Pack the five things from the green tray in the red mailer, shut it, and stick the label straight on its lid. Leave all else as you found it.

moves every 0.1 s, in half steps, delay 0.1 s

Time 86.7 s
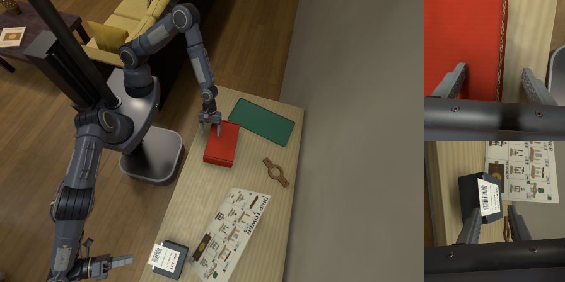C566 R430721225594531514533406489036e402652270 L506733368505587450404519522078e478623442

hold
R538526503500498500500 L506464504500498504460
R574550504500496500500e540540499 L518426505496494506460
R584548509 L540412507489484507460
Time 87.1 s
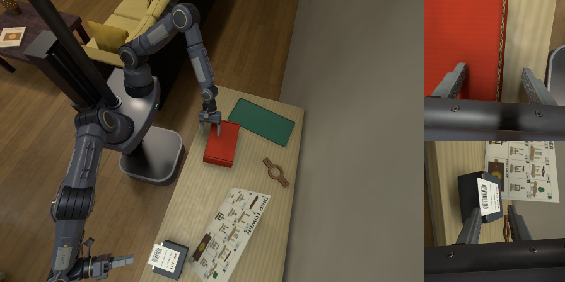C566 R433723225594531514533406490036e403653270 L507731369505587450404517522078e477622443

R567530512500500500464 L555424513483476511500
R541514509 L565432513479474514500e506508553
R518504505 L569434514477474514465
L571434514479474512500
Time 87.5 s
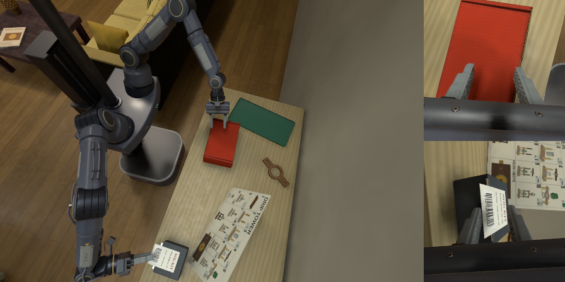C566 R447731227594531515533406490033e411658271 L517714370506581442401512506048e474618452

L565438513481476510500
L541460509487484507500
L514486505
hold
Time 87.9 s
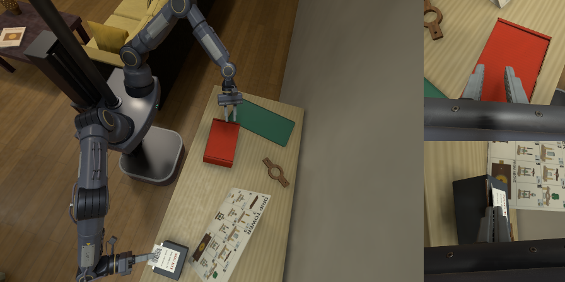C566 R448731227594531515533406490000e411658271 L530703373510574434401503489028e475619458

hold
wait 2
L498500504
hold
hold
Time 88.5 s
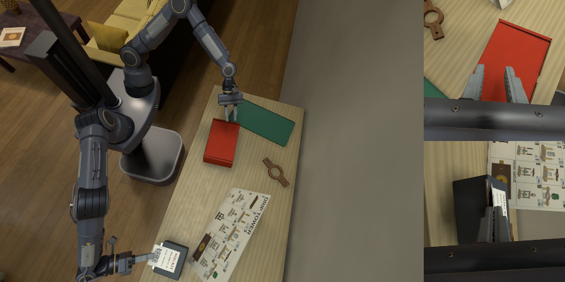C566 R448731227594531515533406490000e411658271 L530703373510574433401503488028e475619458

hold
R502482500
R506464499
R512442497
R516428497
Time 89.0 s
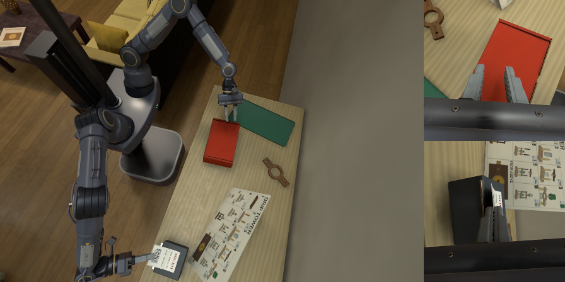C566 R449728227594531515533406490000e411656272 L530703372510574433401503488028e475619458

R522420502
R523424510
R533442539
R540462570500498500500
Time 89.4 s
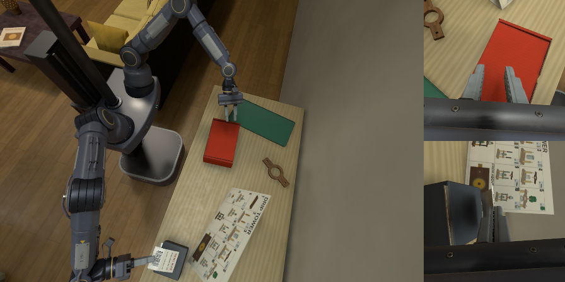C566 R453713227594531515533406490000e413644276 L530703373510574433401503488028e475619458

R545480592
R544494598
R544500602500498498500
R544500604500496500500e527462540
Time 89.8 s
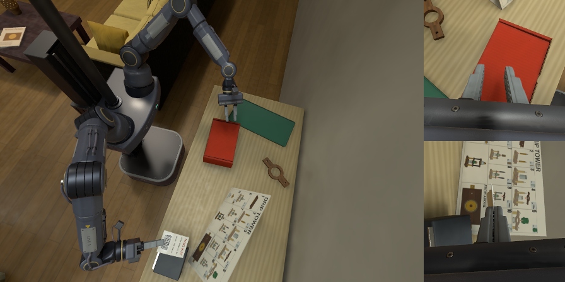C566 R462708243594531515533406490000e418631285 L530703373510574433401503488028e475619458

R544500602
R546500602
R544500602500498498500
R544500602
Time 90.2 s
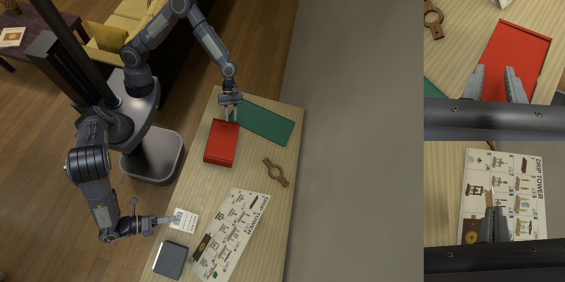C566 R473709267594531517533406490000e423621295 L530703373510574433401503488028e475619458

R544500600500496500500
R544500600e521480538
R542502602e525484538
R544502602500498500500e523486536
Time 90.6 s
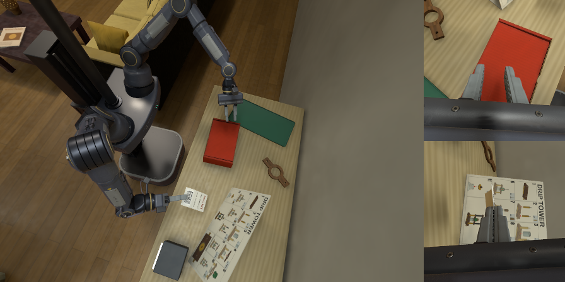C566 R483709288593531518533406491000e427617303 L530703373510574433401503488028e475619458

R542500600e523488534
R544500602500498500500e527492536
R544500602e531494539
R544502600500498500500e533498541
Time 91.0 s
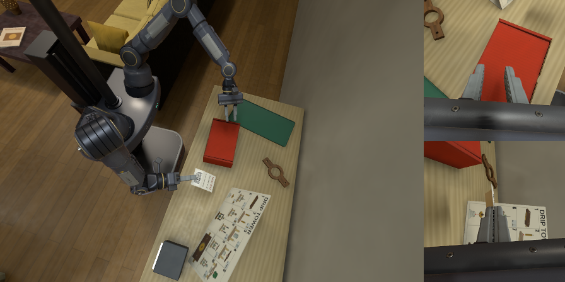C566 R492710310593531519533406491000e432614310 L530703373510574433401503488028e475619458

R544500602e536500545
R542500600500498500500e536502549
R544500602e538504553
R544502602500498500500e537506557
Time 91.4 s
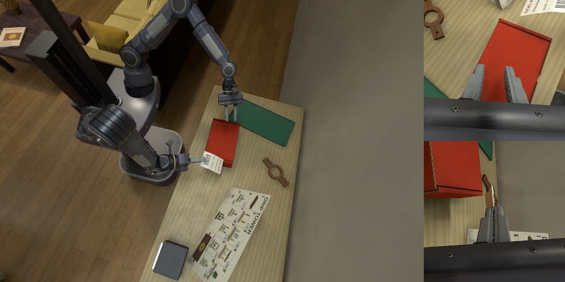C566 R501710330593531520533406492000e439615321 L530703373510574433401503488028e475619458

R544500600e535506561
R542500598500498500500e533506563
R542500598e529508565
R539500592500498498500e525510562
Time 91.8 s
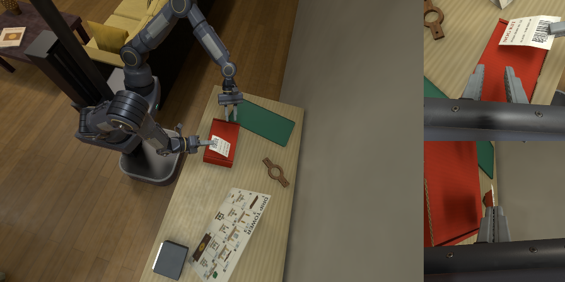C566 R511711352593531522534406492000e446616334 L530703373510574433401503488028e475619458

R525500560
R508498523
hold
hold
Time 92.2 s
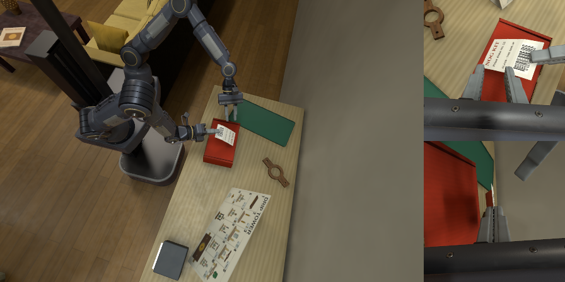C566 R516711362593531522533406492000e448617340 L530703373510574433401503488028e475619458

hold
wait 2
R496498498
hold
hold
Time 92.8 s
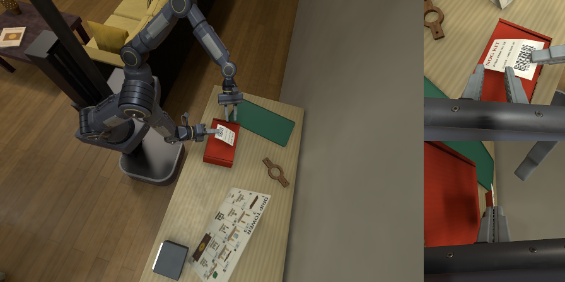C566 R516711362593530522533406492000e448617339 L530703373510574433401503488028e475619458

R498500500
hold
R498506500500500502500
R500518500500500504500
R500528502500500506500 L495512490
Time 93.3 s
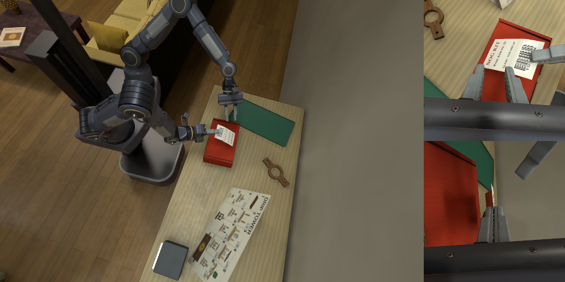C566 R515712362592531522534406492000e449618339 L530703373510574433401503488028e475619458

R500530502500500506500 L492538473
R496532502501500510500 L489558459498498500500
R488536501504502518500 L488564455
R484536503506502525500 L486564457
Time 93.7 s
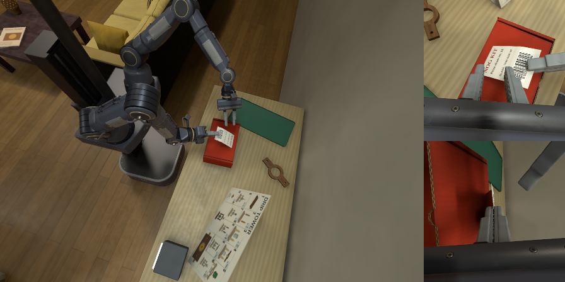C566 R516718362591536522538408492000e451620339 L530710368510573433401503488028e478623455

R486532503506500525500 L488564457
R490528501506500525500e496494496 L491562463
R494522500506500525500 L494558475
R498512502502500518512 L495544490500500502500
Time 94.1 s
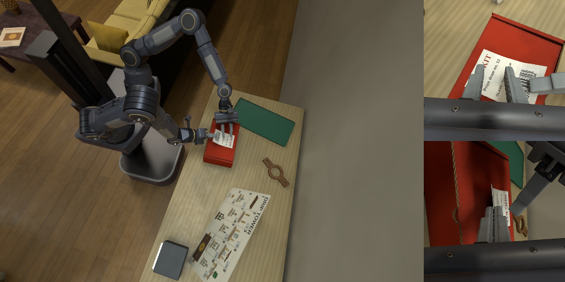C566 R513726362583550523554417488000e451620338 L527724359511573433401503487028e484632448

R498506502501500508500 L496528498502500504500
L498512500502500504500
hold
hold
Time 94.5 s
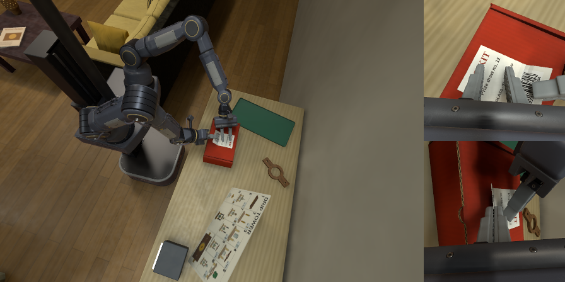C566 R513728362579557524560421486008e450619337 L527730357509574433401501488028e487636446

hold
hold
hold
hold
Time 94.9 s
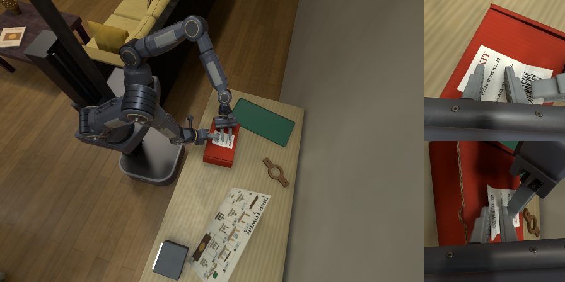C566 R513728363579557524560421487012e450619337 L527730357509574433401501488028e487637446

R479484492 L498506502499498494500
R457468482 L498506502499498490500
R447458465 L496506502499500492500
R446458449 L496504502
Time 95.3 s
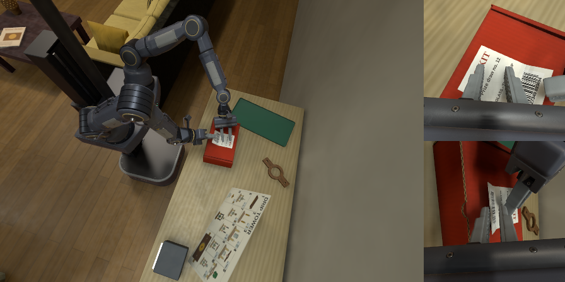C566 R509725361579557524560421487012e447616335 L527730357512572432401504487028e487637447

R447460437 L498492502502500500500
R447460433500500500540e426464446 L492478501504500502500
R447460431500500500540e420466451 L465474507
R451460436500500500540e419470457 L441484513
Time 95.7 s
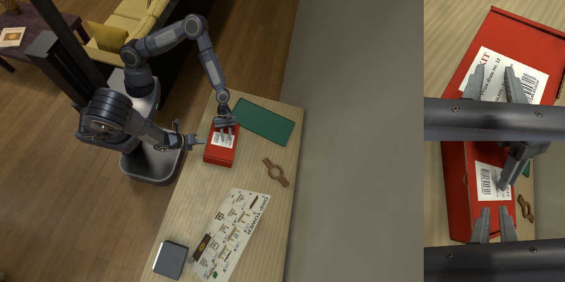C566 R497715347579556524560421487012e428606322 L526727357512573433401505487028e485633448

R467476459500500500540e448482474 L451504514
R487490487500500500540e483494491 L475520506
R500500500500500502540 L492526503
R502500502500500500540 L496518502
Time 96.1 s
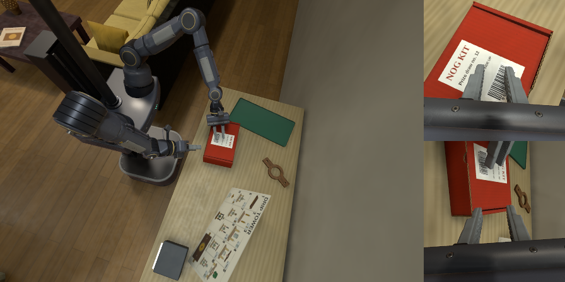C566 R491711340579557524561422487048e421603319 L518729359512573433401505487028e485633450

R500498502500500500540 L498506502
R498498502500500500540 L498506502500500498500
R500498502500500500540
R500500502500500500540
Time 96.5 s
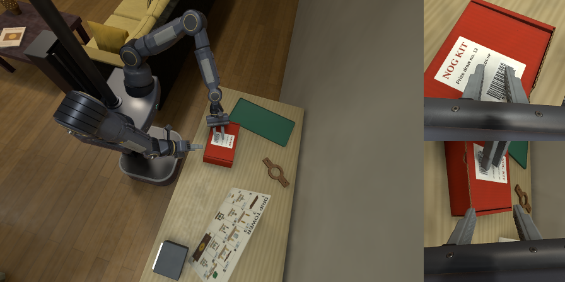C566 R491711340579557524561422487052e421603319 L518730359513572432401505487028e486634451

R500500500500500500540
R498498500500500498540
R498498500500500498527
hold
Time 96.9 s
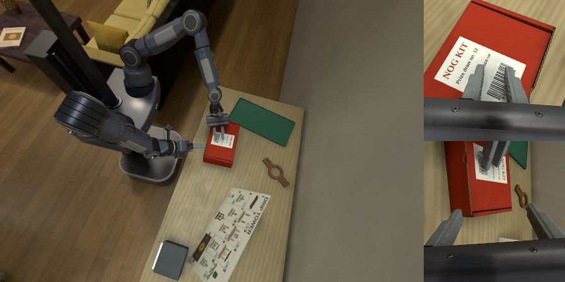C566 R492711340579557524560422486092e422604318 L518730359513572432401505487028e486634451

hold
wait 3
R500498504
hold
hold
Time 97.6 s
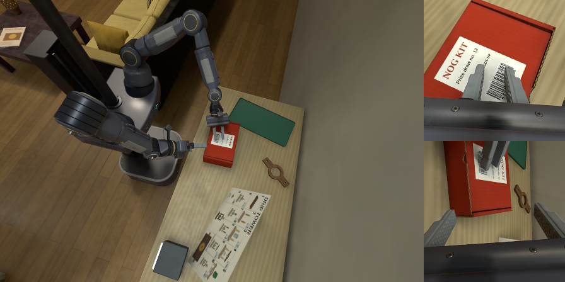C566 R492711340579556524560421486110e422604318 L518730359513572432401505487028e486634451

hold
L497466514
L496430530502500500540
L493420558500500500540
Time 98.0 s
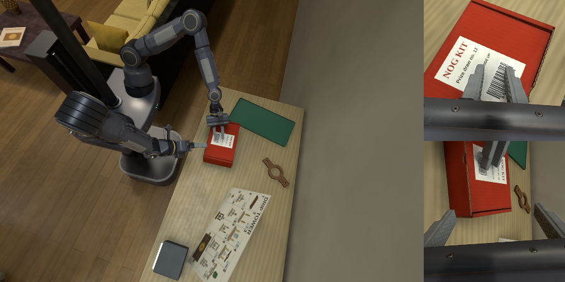C566 R492711340579556524560421486110e422604319 L518726361513573432401505487028e482628453

L491438584500500500540
L492452598500500500540e459468585
L492454598500502500540
R498500500 L492454600500502500540
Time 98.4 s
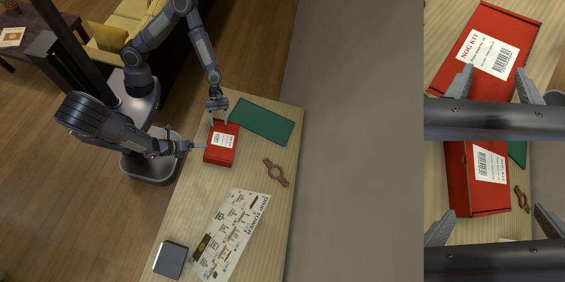C566 R492711340579556524560421486110e422604319 L516714376513573433401505486065e475621465

L490456592500500500531
L493472558
L497490518
hold
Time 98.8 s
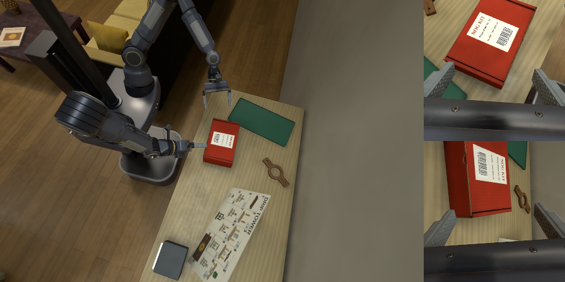C566 R491711340579556524560421486110e422604318 L515706394513573433401506486110e464615478

hold
hold
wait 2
L498498498
hold
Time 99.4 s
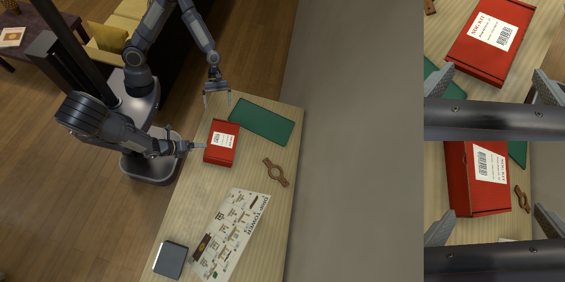C566 R492711340579556524560421486110e422604319 L515706393513573433401505487110e464615478

L498498500
hold
hold
hold
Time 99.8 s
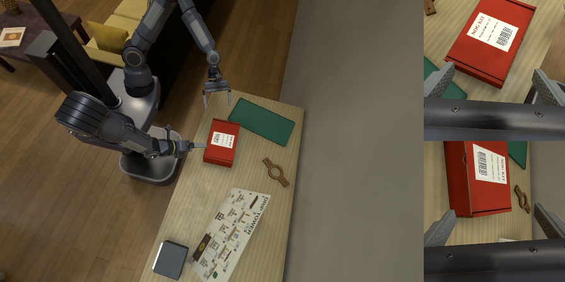C566 R492711340579556524560421486110e422604319 L515706393513573433401505487110e464615477

hold
hold
hold
hold
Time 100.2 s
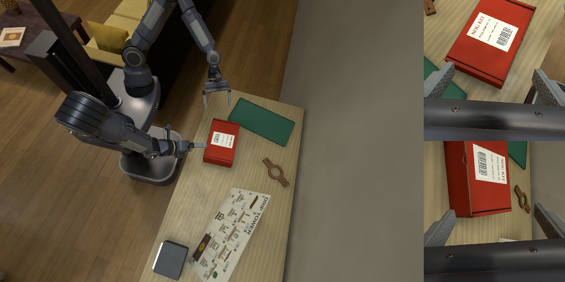C566 R492711340579556524560421486110e422604319 L515706393513573433401505487110e464615478

done
